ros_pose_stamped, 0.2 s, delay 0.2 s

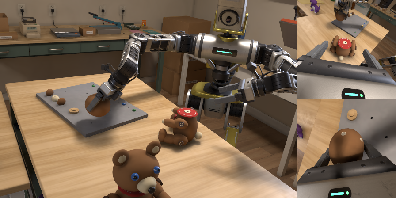R 593 -445 96, 7 -56 -83, -97 14 -17, 94. L 543 17 213, -6 -90 -43, -100 6 0, 110. Base. Camera 1607 17 625, -89 -22 -40, -28 96 8
right_pose: {position: {x: 0.5926, y: -0.4453, z: 0.0961}, orientation: {x: 0.607, y: -0.739, z: 0.247, w: 0.159}}
right_gripper: {position: 0.0936}
left_pose: {position: {x: 0.5429, y: 0.0171, z: 0.2132}, orientation: {x: 0.578, y: -0.616, z: 0.366, w: 0.391}}
left_gripper: {position: 0.1099}
base: {forward: 0.0000, left: 0.0000, turn_left: 0.000}

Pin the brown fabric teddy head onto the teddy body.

right_pose: {position: {x: 0.5543, y: -0.3446, z: 0.1296}, orientation: {x: 0.787, y: -0.579, z: 0.197, w: 0.084}}
right_gripper: {position: 0.0835}
left_pose: {position: {x: 0.5425, y: 0.0172, z: 0.2134}, orientation: {x: 0.578, y: -0.616, z: 0.367, w: 0.390}}
